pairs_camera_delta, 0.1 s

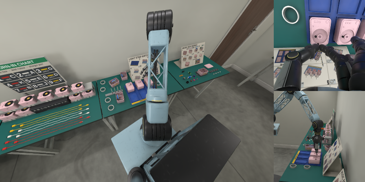R 152 -209 1097, -11 63 77, -93 22 -31, 0, tips 0 -12 175, 30 94 176, 0 7 178, -30 95 176. Camera 1699, 0 -60 -80

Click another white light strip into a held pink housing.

position x=+5 y=+13 z=+21 rotation rx=+0.4 ry=+0.1 rz=-0.7 thumb thumb_x=+0 thumb_y=+9 thumb_z=-4 index index_x=+0 index_y=+0 index_z=+0 middle middle_x=+0 middle_y=-15 middle_z=-7 ring ring_x=+0 ring_y=+0 ring_z=+0
